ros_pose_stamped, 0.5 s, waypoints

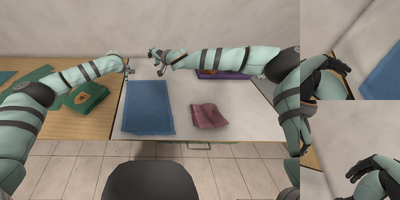R 662 -16 1002, 52 20 -83, 65 55 53, 40, tips 13 13 104, 17 65 105, 3 66 105. L 648 140 892, 0 0 -100, -100 4 0, 75, tips 13 4 105, 17 -83 105, 4 -83 105. Base. Head 0 45. Camera 157 1 1328, 58 0 -81, 0 -100 0
right_pose: {position: {x: 0.6621, y: -0.0160, z: 1.0017}, orientation: {x: 0.425, y: 0.858, z: 0.212, w: 0.195}}
right_gripper: {position: 0.0396}
right_thumb: {thumb_x: 0.0128, thumb_y: 0.0133, thumb_z: 0.1041}
right_index: {index_x: 0.0174, index_y: 0.0654, index_z: 0.1050}
right_middle: {middle_x: 0.0034, middle_y: 0.0656, middle_z: 0.1052}
left_pose: {position: {x: 0.6485, y: 0.1403, z: 0.8917}, orientation: {x: -0.693, y: 0.721, z: 0.000, w: 0.001}}
left_gripper: {position: 0.0748}
left_thumb: {thumb_x: 0.0126, thumb_y: 0.0044, thumb_z: 0.1047}
left_index: {index_x: 0.0174, index_y: -0.0832, index_z: 0.1053}
left_middle: {middle_x: 0.0037, middle_y: -0.0829, middle_z: 0.1051}
base: {forward: 0.0000, left: 0.0000, turn_left: 0.000}
head: {pan: -0.001, tilt: 0.787}

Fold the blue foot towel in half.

right_pose: {position: {x: 0.6696, y: -0.0860, z: 0.9133}, orientation: {x: 0.659, y: 0.749, z: 0.042, w: 0.048}}
right_gripper: {position: 0.0398}
right_thumb: {thumb_x: 0.0129, thumb_y: 0.0131, thumb_z: 0.1041}
left_pose: {position: {x: 0.6485, y: 0.1401, z: 0.8914}, orientation: {x: -0.692, y: 0.721, z: 0.000, w: 0.001}}
left_gripper: {position: 0.0747}
left_thumb: {thumb_x: 0.0127, thumb_y: 0.0049, thumb_z: 0.1047}
left_middle: {middle_x: 0.0038, middle_y: -0.0830, middle_z: 0.1050}
base: {forward: 0.0000, left: 0.0001, turn_left: 0.000}
head: {pan: -0.002, tilt: 0.788}
